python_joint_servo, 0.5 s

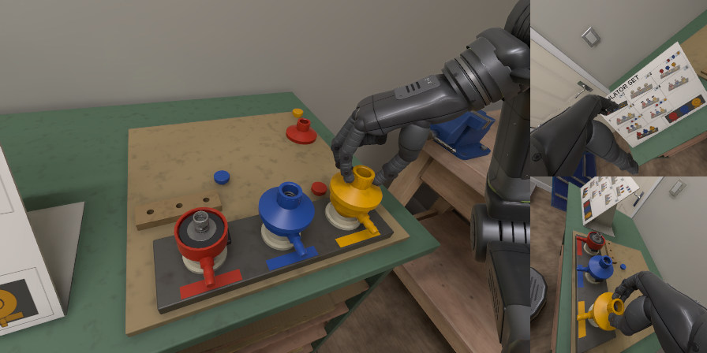R joints 75 55 -4 121 -76 114 -172, 384 -271 126, 0 0 -100, 61 79 0, 23, tips 14 27 124, 24 64 125, 6 65 125, -10 43 56, -22 42 51. L joints 36 122 31 93 122 -99 19, 329 401 333, 0 0 -100, -100 0 0, 96, tips 15 12 123, 21 -106 124, 4 -106 125, -13 -107 122, -28 -104 102. Torso joints 129. Base. Head -22 30. Camera 204 -33 345, 66 -32 -68, -36 -93 9
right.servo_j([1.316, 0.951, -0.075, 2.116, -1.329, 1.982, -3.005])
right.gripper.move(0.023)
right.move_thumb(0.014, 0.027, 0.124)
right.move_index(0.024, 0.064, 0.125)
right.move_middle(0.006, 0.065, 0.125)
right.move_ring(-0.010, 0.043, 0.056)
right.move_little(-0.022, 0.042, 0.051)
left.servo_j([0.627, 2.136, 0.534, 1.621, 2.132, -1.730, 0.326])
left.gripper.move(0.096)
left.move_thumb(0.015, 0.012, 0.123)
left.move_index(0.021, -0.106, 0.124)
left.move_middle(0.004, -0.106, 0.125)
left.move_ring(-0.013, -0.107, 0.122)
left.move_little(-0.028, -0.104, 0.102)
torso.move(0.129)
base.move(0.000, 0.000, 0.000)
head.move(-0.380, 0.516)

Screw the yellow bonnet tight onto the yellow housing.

right.servo_j([1.746, 1.192, -0.617, 2.342, -1.551, 1.904, -2.151])
right.gripper.move(0.007)
right.move_thumb(0.015, 0.040, 0.121)
right.move_index(0.023, 0.059, 0.124)
right.move_middle(0.006, 0.057, 0.122)
right.move_little(-0.021, 0.041, 0.051)
left.servo_j([0.627, 2.138, 0.536, 1.619, 2.133, -1.731, 0.325])
head.move(-0.377, 0.516)
